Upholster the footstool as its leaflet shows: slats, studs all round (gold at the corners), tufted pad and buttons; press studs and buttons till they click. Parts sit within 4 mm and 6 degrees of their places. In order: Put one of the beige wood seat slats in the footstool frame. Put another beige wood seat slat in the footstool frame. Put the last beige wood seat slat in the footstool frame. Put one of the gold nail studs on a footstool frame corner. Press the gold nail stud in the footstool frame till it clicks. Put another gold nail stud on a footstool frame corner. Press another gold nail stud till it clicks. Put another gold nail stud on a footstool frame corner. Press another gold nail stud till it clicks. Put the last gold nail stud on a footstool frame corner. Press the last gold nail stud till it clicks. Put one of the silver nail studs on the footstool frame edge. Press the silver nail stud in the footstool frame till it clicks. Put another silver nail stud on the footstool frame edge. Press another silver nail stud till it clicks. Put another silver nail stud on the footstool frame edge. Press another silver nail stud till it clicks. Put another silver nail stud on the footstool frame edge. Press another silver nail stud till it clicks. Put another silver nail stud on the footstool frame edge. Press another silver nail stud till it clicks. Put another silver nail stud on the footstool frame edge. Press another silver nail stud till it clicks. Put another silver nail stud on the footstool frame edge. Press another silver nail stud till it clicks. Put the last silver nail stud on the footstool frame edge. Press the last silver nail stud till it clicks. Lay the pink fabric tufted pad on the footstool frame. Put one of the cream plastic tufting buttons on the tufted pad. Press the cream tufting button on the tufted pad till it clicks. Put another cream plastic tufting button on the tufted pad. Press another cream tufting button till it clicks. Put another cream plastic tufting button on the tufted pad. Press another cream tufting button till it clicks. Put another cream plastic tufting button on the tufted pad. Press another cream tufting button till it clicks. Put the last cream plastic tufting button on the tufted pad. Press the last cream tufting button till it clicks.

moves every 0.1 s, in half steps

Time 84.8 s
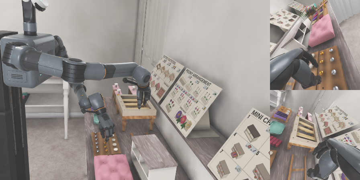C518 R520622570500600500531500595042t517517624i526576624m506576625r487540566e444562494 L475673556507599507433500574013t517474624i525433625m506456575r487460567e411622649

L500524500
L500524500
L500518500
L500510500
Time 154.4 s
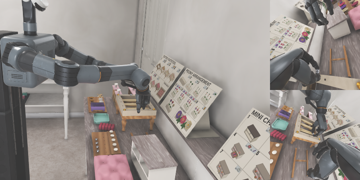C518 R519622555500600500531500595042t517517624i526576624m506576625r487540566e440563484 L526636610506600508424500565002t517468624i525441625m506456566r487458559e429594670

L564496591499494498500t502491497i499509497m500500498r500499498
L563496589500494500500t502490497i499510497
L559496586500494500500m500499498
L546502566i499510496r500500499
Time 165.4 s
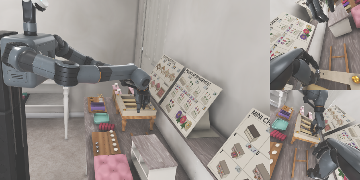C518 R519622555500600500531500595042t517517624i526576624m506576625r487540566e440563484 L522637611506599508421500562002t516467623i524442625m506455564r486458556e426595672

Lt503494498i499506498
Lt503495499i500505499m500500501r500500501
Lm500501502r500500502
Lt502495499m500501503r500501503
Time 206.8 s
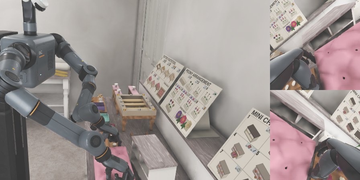C518 R498661455502600499600498507048t516519624i527585625m506582624r487540563e396568448 L485662519502600500406502467040t515492624i527415626m506456570r487460562e440594597

R501444511t501493500i500503500m500505501r500500497 L499442494t502504500i501497500m500500497r500499498e529454507
R499444512t501490500i500503500m500506501r500500497 L500442496i501496500m500500499e528452506
R499442516t501490501i500504500m500505501r500500497 L500440500t502504499m500500501r500500501e523460510
R501440522t501491500i500504500m500504500r500501499 L499436507t501505499i500496499m500500502r500500502e521470518
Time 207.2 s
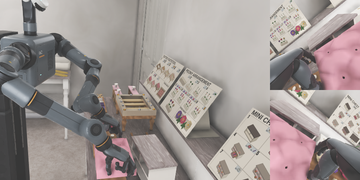C518 R498649455502600499600498508061t516511624i527587625m506589625r487540559e394560446 L485650520502600501405502467042t515493624i527413626m506456569r487459561e446585600

R504438538t501492500i500504500 L501436522m500500503r500500503e522476533
R508440554m500502500r500501502 L504440538e525478548
R512450573t501494499i500504499r500500503 L510448558i500497500m500500502e526480566
R513460588r500500503 L512458573t502503500r500500501e523484578
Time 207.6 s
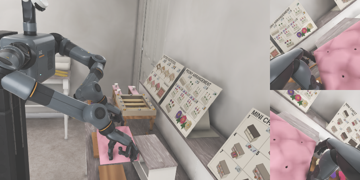C518 R500638466502600499600498508067t515507624i527589625m506592625r487541561e393556446 L486639531502600500406502467045t515495624i527411625m506456572r487459564e451580610

R512468595t501495500m500501500r500500503 L513466579m500500501
R512474600 L513472584m500500501r500501501
R512480600r500500502 L513478584
R515486601 L514484586m500500501e500484586
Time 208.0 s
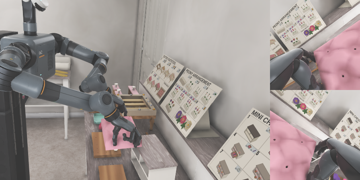C518 R502633485502600499600498508069t515505624i527589625m506592625r487541564e397558447 L489634549502600500405502467046t515496624i527410625m506456573r487460565e454578629

R513492602 L513490588
R514496603 L513496588
R513498602e545524521 L512498587
R513500602r500499501e551526527 L512498587
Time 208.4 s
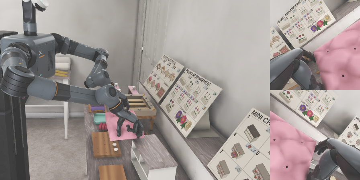C518 R506633504502600499600498508070t515505624i527589625m506592625r487541564e406564451 L491634569502600500405502467047t516496624i527410625m506456573r487460565e451576648

R512500600t502496500e550526530 L514498586r500500501
R512498600e552528534 L514498586e463494576
R512498600e552528538 L514496586e459490576
R511498603t502497499e553526544 L513498588e459480572
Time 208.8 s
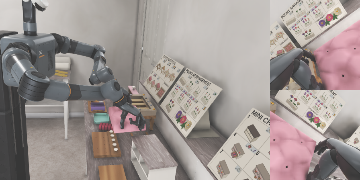C518 R509633524502600499600498508070t515504624i527589625m506592625r487540565e417570458 L494634588502600501405502467047t516496624i527410625m506456573r487460566e444573664

R513500602e552524547 L512496587e456474566
R512500600e550522553 L512498587e456474562
R512498600e551520557 L514496586e453470557
R510498601502498499500e548518561 L514498586
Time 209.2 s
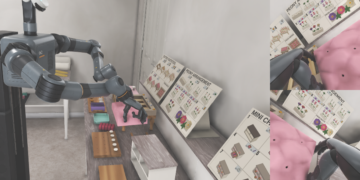C518 R511634541502600499600499508070t515504624i527589625m506592625r487540565e428574469 L497635606502600501406502467047t516496624i528410625m506456573r487460566e434568678

R510498601e545516564 L514498586
R510498601e543512568 L514498586
R511498598 L514496586
R511498598 L514496586
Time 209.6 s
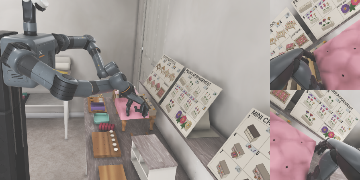C518 R514634563501600500600499508070t515504624i527589625m506592625r487540565e437577483 L500635628502600501405502467047t516496624i528410625m506456573r487460566e423561687

R509498599 L512498587
R509498599 L514498586
R511498598e525500586 L513498584
R511498598e522494588 L513498584
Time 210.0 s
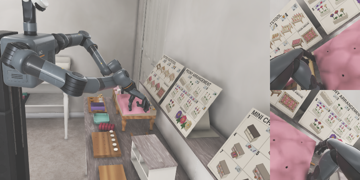C518 R517634583501600500600499508070t515504624i527589625m506592625r487540565e442579501 L503635647501600501405502467047t516496624i528410625m506456573r487460566e414555692

R512498600 L514496586
R509498599 L514498586
R509496597501498497500 L513498584
R509498595 L511498580
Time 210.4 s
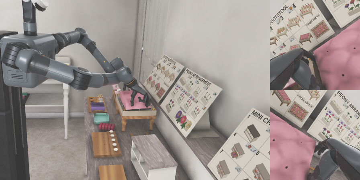C518 R520634602502600499600498508070t515504624i527589625m506592625r487540565e444579521 L505635666501600501405502467047t516497624i528409625m506456573r487460566e407551694

R506498576 L510496562499502498500
R504496554 L508498541
R500496530 L505496518
R498496513 L502494499500502500500
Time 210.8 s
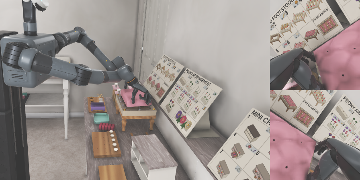C518 R521635611502600499600498508070t515504624i527589625m506592625r487540565e443578534 L507636675501600500406501467047t516497624i528409625m506456573r487460566e405550695

hold
hold
R493504504502500495500 L502506492501504493500
R490512503502502490500e501504486 L502516490502506490500
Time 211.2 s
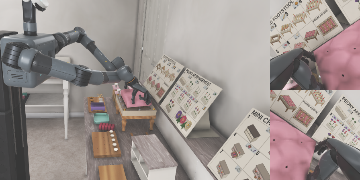C518 R521636610505600500600495507070t515504624i527589625m506592625r487540565e443578533 L507637675504600501405504468047t516497624i528409625m506456573r487460566e405550695

R490514503500502491500 L499518489500504491500
R493512504 L500514491
R494510506501498497500 L498512492498504496500
R494510506 L498508492
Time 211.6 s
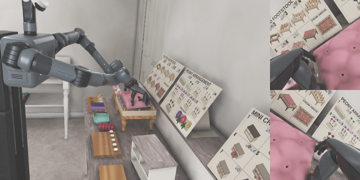C518 R521638610508600500599492507071t515504623i528590625m506592625r487540565e442579532 L507640675507600501405507469047t516497624i528409625m506456573r487460566e405552695

R492508506 L496504493499502498500
R490506507 L496500493
R492510506504500503500 L498498492503502501500
R496516505505500504500 L500498491505504504500
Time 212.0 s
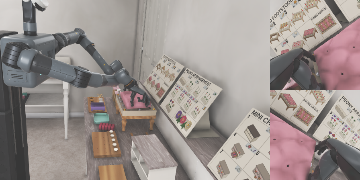C518 R520639610507600501600493506072t514504623i528592625m506592625r487540565e442580532 L506641675506600502405506468049t516497624i528408625m506456573r487460566e405552695

R498520505502498508500 L502504492502504508500
R498520505500498509500 L504508491499502507500t501500500i500502500r500500499
R498520505499500507500 L504512491498502505500t501498500i500504500m500500499r500500498e515502494
R497520506500500504500e497496515 L502514492i500504500m500500498
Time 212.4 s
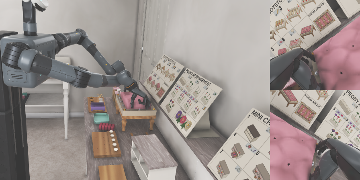C518 R521642610502600501600498507074t514502623i528593625m506592625r487540565e442581534 L507643675501600502405501468049t516497624i528408625m506456573r487460565e407553695

Lt501499500m500500497r500499498
Li500502500m500500498
R496512505 L502502492t501500500
Lt501501500i500501500m500500501
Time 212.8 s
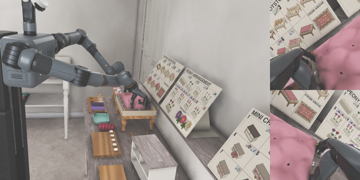C518 R521643610501600502600499507074t514502623i528592625m506592625r487540565e442580535 L507644675501600502405501468048t516497624i528409625m506456571r487459563e408553694

R497510504497498499500 Lr500501501
R499500498492496498500 L499504503494502497500m500500502
R501490493486496496500 L497508511488502495500
R500488496489498497500 Lr500500501
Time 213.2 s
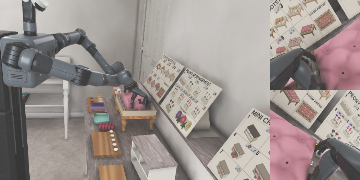C518 R521641609503600496600498509074t516501623i528592625m506592625r487540565e442579535 L507644676503600496405501469049t518499624i528409625m506456572r487460564e407553695

R501490502t501499500i500501500m500501500r500500501 L496506502497500499500m500500501
R499496507 L498506496t498501500i500499500m500500502r500500503
R498500510e500488509 L500506491m500500502
R498500510e503482510 L501504488t499502500
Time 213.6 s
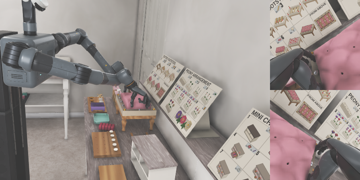C518 R520641610503600495600498509076t516501623i528593625m506593625r487540566e442577537 L507644675502600496405501468049t516498624i528409625m506456574r487460566e407553695

R498500510e501488511 L501504488t500503500i500499500
R497500511 Lt501503500
R496500509500498500500t502500501 Lt502503500
R498500508t503500501
Lt503503500i500499500
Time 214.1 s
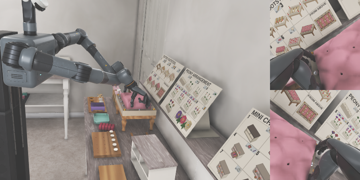C518 R521641611503600494600498509076t515500624i528593625m506593625r487540566e442576538 L507644675502600496405501468050t515499624i528409625m506456575r487460567e407553695

Rt504500500
R496498509 L500502491t503503500
R497496511e503486505 L501500493t503503500i500499500
R498496513t505500500e502484508 L501498493500504500500t503503499
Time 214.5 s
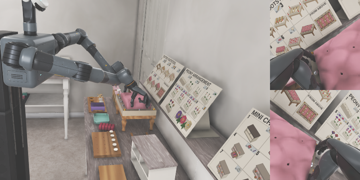C518 R521640611503600494600498509076t515500623i528593625m506593625r487540566e442575538 L507644675502600496405501468050t516500624i528409625m506456575r487460567e407553695

R497498511503500501500e502488508 L501500493t503503499
R496506509505500502500e500496504 L502500492503502501500t503503499
R497512506506498503500 L502500487505502502500t503503500
R497516504508498502500t506500501 L501500486505502502500i500498500
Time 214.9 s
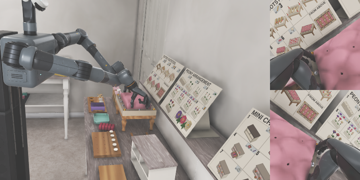C518 R521642611501600497600499509076t516501623i528593625m506593625r487540566e443573538 L507644676501600499405501468051t516500623i528408625m506456575r487460567e408553694

R496516505508500502500 L501502486505502502500
R497512506505500502500
R497508506504500500500t506500500 L502504487503504501500
Lt504503500
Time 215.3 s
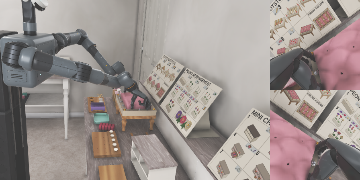C518 R521644611502600500600498509076t516501624i528593625m506593625r487540566e443575537 L507644675501600502405502468051t517500624i528408625m506456575r487460567e408553694

hold
hold
R498504501501500502500 L500504496
R499504494t506500500 L497502504
R501498488t506500500e508488485 L498496508t503502500
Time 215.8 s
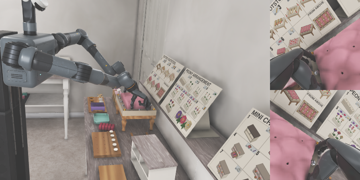C518 R521644610501600501600499510076t518501624i528593625m506593624r487540566e443575535 L507644676501600501405501469052t518500624i528407625m506456575r487460567e408553694

R501486486e509484482 L497486511t500497500i500503500r500500499
R503464485t502500500e511478478 L498462510t498489501i499511501m500500498r500500497
R501450488t496500500 L498448508t498481500i499518500m500500497
R501462493t495500500 L497462504t498502500i500497500m500500501r500500501
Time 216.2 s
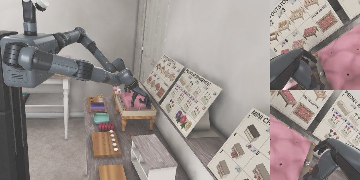C518 R521638607501600501600499509076t522501624i528593625m506593625r487540566e445571530 L506638678501600502405501470038t518491624i527417626m506456573r487460565e405549695

Lt499508499i501491499
Rt498500500
hold
hold
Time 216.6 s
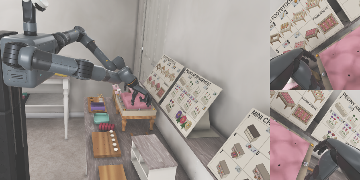C518 R522636607501600501600499509076t517500624i528593625m506593625r487540566e446570530 L506636678501600502405501470050t517499624i528408625m506456575r487460567e405549695

R497498499
L497498499
L497498499
L497500499
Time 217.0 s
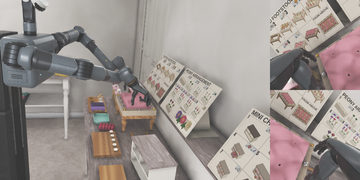C518 R521636607501600501600499509076t517500624i528593625m506593625r487540566e446570530 L506636678501600502405501470050t517499623i528408625m506456575r487460567e405548695

hold
hold
hold
R500496491500494500500 L494494485500504500500t500494500i499506500
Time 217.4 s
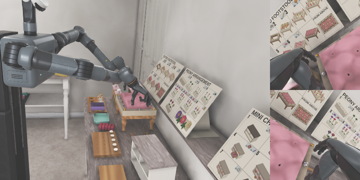C518 R521636607501600501600499510076t517500624i528593625m506593625r487540566e446570530 L506636678501600502405501470050t517499623i528408625m506456575r487460567e404548695

R500492482500486500500 L490488464500508500500t500488500i499512500
R499486469500478500500 L483482439502514499500t500488500i499513500
R498482458500470500500 L478476419503520501500t500489500i499512500
R499480451501466502500 L474472408503524501500t500490500i499512500
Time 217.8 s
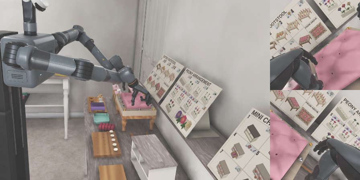C518 R521633600501600501596499528076t517501624i528593625m506593625r487540566e447568520 L502632664501600503402502482029t517486623i526424625m506456575r487460567e403547695

R499480451501466502500 L473470401502526499500t500491500i499505500
R498480454500464500500e500474441 L471470402501526502500t500493500i499505500
R500478453500464500500 L471470402501526502500t500495499i499509498m500500499r500500499
R499478451499464503500 L473472401500526500500t500501500i500502500m500499500r500499500
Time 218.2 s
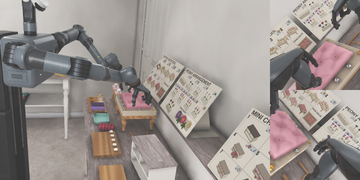C518 R521629591501600501587499550076t517501624i528593625m506593625r487540566e447563506 L497626645501600504400502498017t517478623i526431625m506456575r487460567e404546695

R499478451499464503500 L472472400500526500500t501498500i500503500m500500499r500499500
R499478451500464500500 L473470401503526501500t501485497i499513497m500500498r500500498
R499478451500464500500 L471472402503526501500t500499500i500498500m500501500r500501500
R499478451499464503500 L472480400501526502500m500500501e539510488
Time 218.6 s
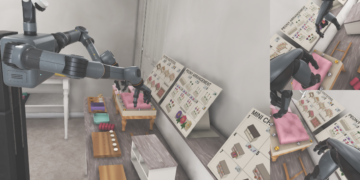C518 R521624579501600500568499573076t517501624i528593625m506593625r487540566e445559496 L490620621503600505402501520008t517471622i525437624m506457574r487460566e409548693

R500478453499464503500 L473492401501528502500i501490502e547518482
R500478453498464501500 L473516406502532499500e549530481
R500480453498464501500 L475542414502534499500
R501480454500466500500 L479568430502534499500
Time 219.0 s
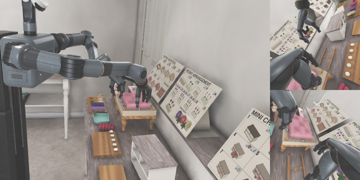C518 R521619569500600500546500589076t517501624i528593625m506593625r487540566e443558491 L485625601504600506410501543017t517477623i526430625m506456575r487460566e420554689

R498484458500468500500 L484586448502530499500
R498486467498474501500 L487598462500528500500
R499490480499484503500 L490602472500526500500
R498494492501492502500 L491604475501526497500e517554480
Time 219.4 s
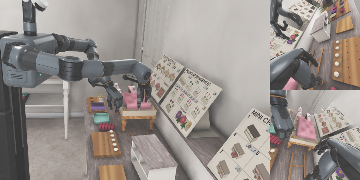C518 R520616563500600500531500595076t517501624i528593625m506593625r487540566e442559489 L482646593505600507421500561017t517477623i526430625m506456575r487460566e426568684

L492602477501526497500
L492598477500524500500
L494588480500520500500
L495566487499514498500
